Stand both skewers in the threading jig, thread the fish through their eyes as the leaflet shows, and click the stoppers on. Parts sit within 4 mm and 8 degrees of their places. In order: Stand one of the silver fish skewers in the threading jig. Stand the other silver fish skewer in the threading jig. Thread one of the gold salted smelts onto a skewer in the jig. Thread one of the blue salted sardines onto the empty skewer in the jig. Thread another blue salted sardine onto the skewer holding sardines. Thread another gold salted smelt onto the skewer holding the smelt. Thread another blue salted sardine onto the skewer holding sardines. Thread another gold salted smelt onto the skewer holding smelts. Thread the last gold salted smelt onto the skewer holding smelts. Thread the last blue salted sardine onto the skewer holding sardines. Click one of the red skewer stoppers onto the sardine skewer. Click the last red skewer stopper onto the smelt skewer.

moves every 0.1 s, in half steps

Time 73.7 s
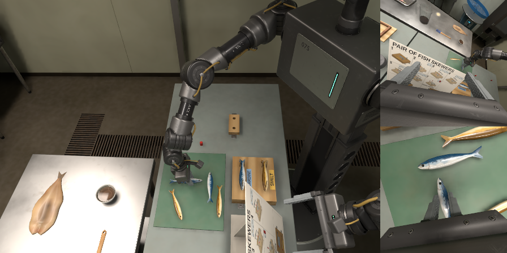C550 R476788414524597499496500400022e489679456 L543689323425564515498475597110e653660298

R532464499500530500500
R555468500500546500500
R569468499500558500500
R574464500498564499500
R574466500499566497500
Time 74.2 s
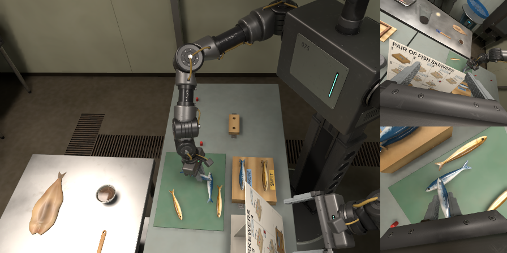C550 R489780414521597490459500409022e482671468 L543689323425564515498475597110e653660298

R574468500499566497500
R575468501501566498500
R575468501500566500500
R573468502500566500500
R573470502500566500500
